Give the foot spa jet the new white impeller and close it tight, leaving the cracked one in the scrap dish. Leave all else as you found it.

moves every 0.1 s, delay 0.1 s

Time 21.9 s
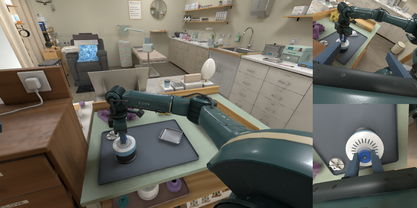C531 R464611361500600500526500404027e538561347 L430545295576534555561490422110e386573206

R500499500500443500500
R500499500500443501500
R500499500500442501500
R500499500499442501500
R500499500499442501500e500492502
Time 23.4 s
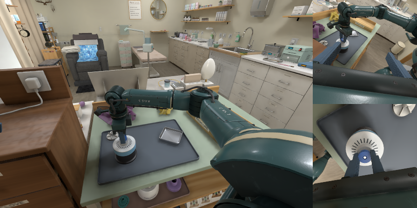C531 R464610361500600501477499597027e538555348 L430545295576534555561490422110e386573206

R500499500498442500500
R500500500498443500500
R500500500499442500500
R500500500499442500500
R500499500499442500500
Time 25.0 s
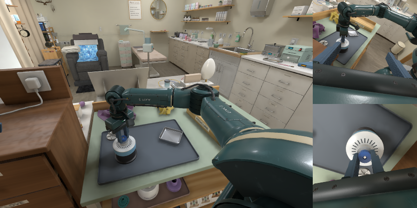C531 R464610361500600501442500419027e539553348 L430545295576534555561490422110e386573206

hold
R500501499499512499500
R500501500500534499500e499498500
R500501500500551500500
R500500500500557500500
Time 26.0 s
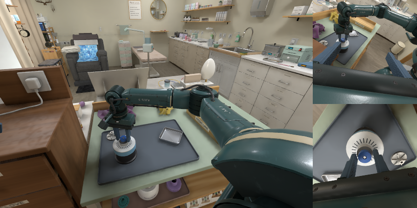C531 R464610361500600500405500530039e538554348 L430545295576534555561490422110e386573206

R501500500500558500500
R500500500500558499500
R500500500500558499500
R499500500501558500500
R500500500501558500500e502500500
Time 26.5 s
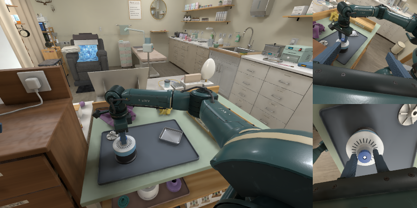C531 R464610361500600500478500597039e538556348 L430545295576534555561490422110e386573206

R501500500500558500500
R500500500500557499500
R500500500500557499500
R500500500501558500500
R501500500501558500500
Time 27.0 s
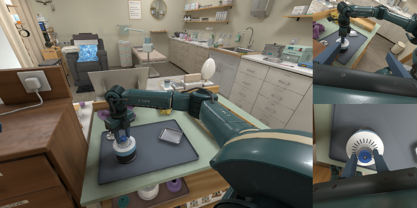C531 R464610361500600500573500569039e538556348 L430545295576534555561490422110e386573206

R500500500500558499500
R499500500500558499500
R500500500500558500500
R501500500500558500500
R501500500500557499500
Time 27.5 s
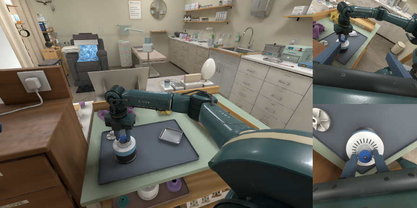C531 R464610361500600500596500471039e538559347 L430545295576534555561490422110e386573206

R500500500500557499500e499501500
R499500500501558499500
R500500500501546500500
R500500499500523500500
hold
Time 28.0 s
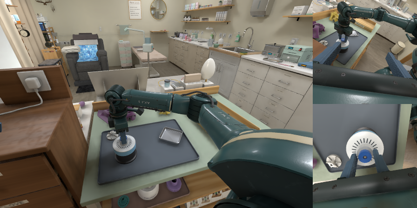C531 R464610361500600500529500404039e538560347 L430545295576534555561490422110e386573206

hold
R500500500500500500461
hold
hold
R500500500
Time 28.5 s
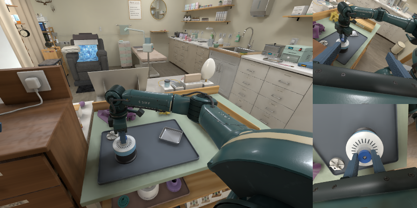C531 R464610361500600500524500403028e538560347 L430545295576534555561490422110e386573206

hold
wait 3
R500500500500477500500
R500500500500453500500
R500500500500443501500
R500500500499443501500
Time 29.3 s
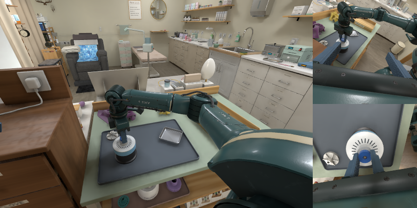C531 R464610361500600500553500415027e538559347 L430545295576534555561490422110e386573206

R500500500499442500500
R500500500499442501500
R500500500499442501500
R500500500499442500500
R500500500499442500500
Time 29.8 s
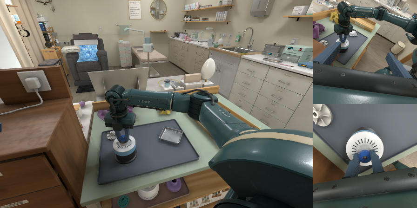C531 R464610362500600500600500503027e538558348 L430545295576534555561490422110e386573206

R500500500499442500500
R500500500499442500500
R500500500499442500500
R500500500499442500500
R500500500499442500500
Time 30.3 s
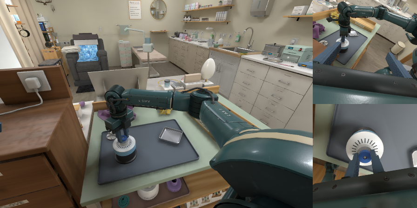C531 R464610362500600501548499588027e538556348 L430545295576534555561490422110e386573206

R500500500499442500500e500494501
R500500500499443500500
R500500500499442500500
R500500500499442500500
R500500500498442500500
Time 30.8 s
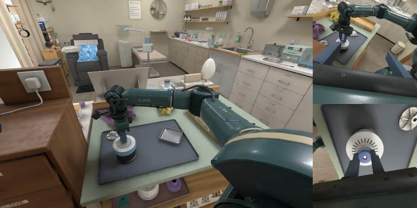C531 R464610361500600501448499586027e538554348 L430545295576534555561490422110e386573206

R500500500499442499500
R500500500499442499500
R500500500499442500500
R500500500499442500500
R500500500499442500500
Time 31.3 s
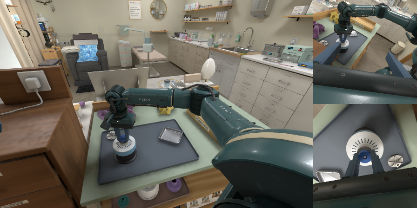C531 R464610361499600500400499498027e539553348 L430545295576534555561490422110e386573206

R500500500499443500500
R500500500500446500500
R500500500500465500500
hold
hold
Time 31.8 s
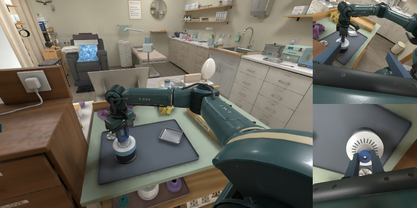C531 R464610361500600500440500420027e539552348 L430545295576534555561490422110e386573206

hold
R500500500500500500512
hold
hold
hold
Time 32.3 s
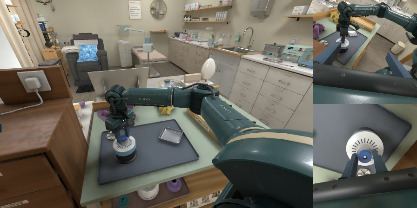C531 R464610361500600500442500419039e539552348 L430545295576534555561490422110e386573206

R500500500500512500500
R500500500500534499500
R500500500500551499500
R499500500500557500500e500499500
R500500500500558500500
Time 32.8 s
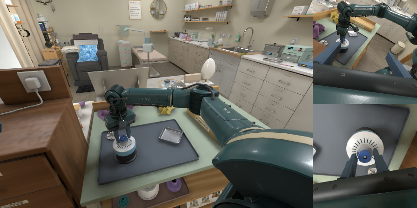C531 R464610361500600500414500449039e538553348 L430545295576534555561490422110e386573206

R500500500500558500500
R500500500500558500500
R500500500500558499500
R500500500500558499500
R500500500501557500500
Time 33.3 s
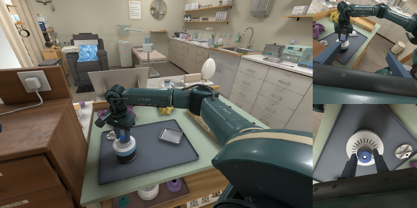C531 R464610361500600500413500549039e538554348 L430545295576534555561490422110e386573206

R500500500501557500500
R500500500501558500500
R500500500500558499500
R500500500500558499500
R500500500500558500500
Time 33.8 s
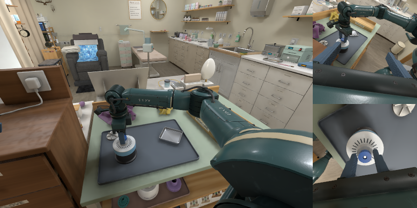C531 R464610361500600500498500600039e538555348 L430545295576534555561490422110e386573206

R500500500501558500500
R501500501501558499500e500500500
R500501500500557499500
R500500500500557500500
R500500500500558500500
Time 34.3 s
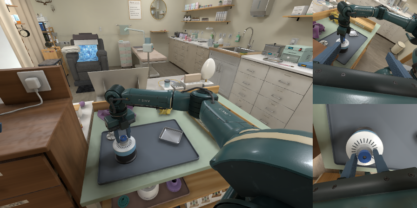C531 R464610362500600500585500552039e538556348 L430545295576534555561490422110e386573206

R500500500501558500500
R500500500501558499500
R500500500500558499500
R500500500500558500500
R500501500500558500500
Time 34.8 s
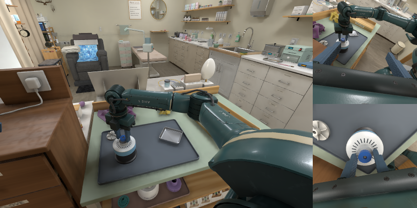C531 R464610362500600500588500452039e538558347 L430545295576534555561490422110e386573206

R500500500500558500500
R500500500500545499500
R500500500500523499500
hold
hold
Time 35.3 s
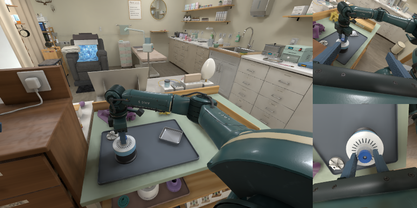C531 R464610361500600500524500403039e538560347 L430545295576534555561490422110e386573206

R500500500500499500461
hold
hold
hold
hold
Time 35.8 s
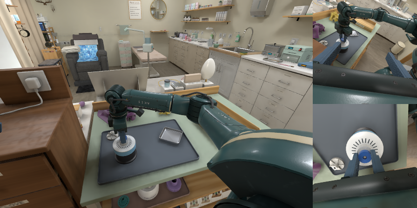C531 R464610361500600500524500403027e538560347 L430545295576534555561490422110e386573206

hold
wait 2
R500500500500477501500
R500500500500454501500
R500500500500443501500e501492502
R500500500500443501500
